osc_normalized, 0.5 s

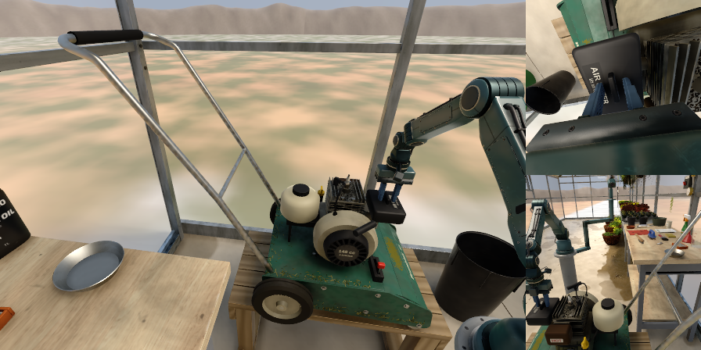R 430 -345 858, 0 0 -100, 70 71 0, 34. Camera 93 447 1390, 70 -50 -51, -59 -81 0

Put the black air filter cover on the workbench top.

[-0.002, -0.002, 0.016, 0.000, 0.000, 0.000, 1.00]
